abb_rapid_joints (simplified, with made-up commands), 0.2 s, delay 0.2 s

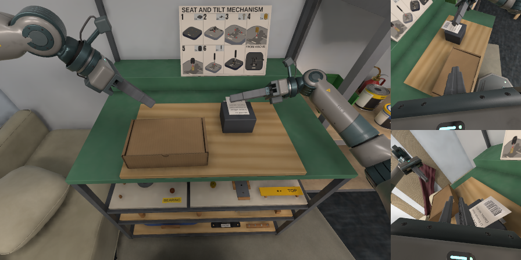R joints 48 43 -36 86 -56 70 -21, 657 -166 156, 6 97 -25, 71 -22 -68, 17. L joints 111 52 -101 122 -74 51 8, 553 108 231, 20 -58 -79, -88 -46 12, 0. Torso joints 619. Base. Camera 135 -4 549, 69 -3 -73, -5 -100 0
T_ROB_R: MoveAbsJ [47.7,43.3,-35.7,86.2,-55.5,70.0,-21.0], v10, fine, tool0;
T_ROB_R: g_MoveTo 17.0;
T_ROB_L: MoveAbsJ [111.2,52.1,-100.7,121.6,-74.0,50.8,7.5], v10, fine, tool0;
T_ROB_L: g_MoveTo 0.0;
Set_torso [618.9];
Set_base [0.0,0.0,0.0];

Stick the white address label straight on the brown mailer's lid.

T_ROB_R: MoveAbsJ [53.9,38.3,-37.4,60.2,-47.2,83.9,-17.0], v600, fine, tool0;
T_ROB_R: g_MoveTo 25.0;
T_ROB_L: MoveAbsJ [121.1,54.7,-100.9,135.7,-79.6,58.8,24.8], v300, fine, tool0;
Set_base [-0.1,0.1,0.0];
